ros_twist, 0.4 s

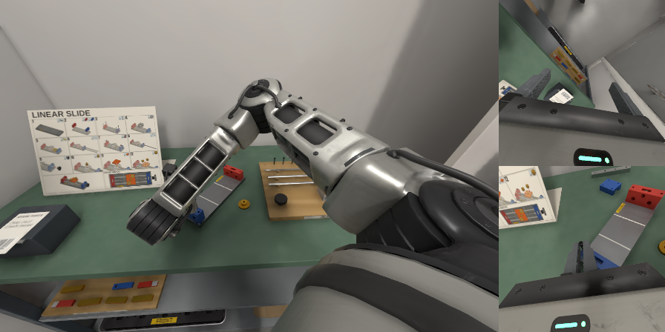R 491 -141 85, 72 -39 -57, -47 -88 0, 7. L 420 262 301, 0 0 -100, 0 100 0, 110. Base. Head -43 36. Camera 104 -60 446, 59 -55 -59, -68 -73 0

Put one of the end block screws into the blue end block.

right_twist: {linear: {x: 0.000, y: 0.000, z: -0.023}, angular: {x: 0.00, y: 0.00, z: 0.00}}
right_gripper: {position: 0.000}
left_twist: {linear: {x: 0.000, y: 0.000, z: 0.000}, angular: {x: 0.00, y: 0.00, z: 0.00}}
left_gripper: {position: 0.110}
cmd_vel: {linear: {x: 0.000, y: 0.000}, angular: {z: 0.000}}
head: {pan: 0.00, tilt: 0.00}
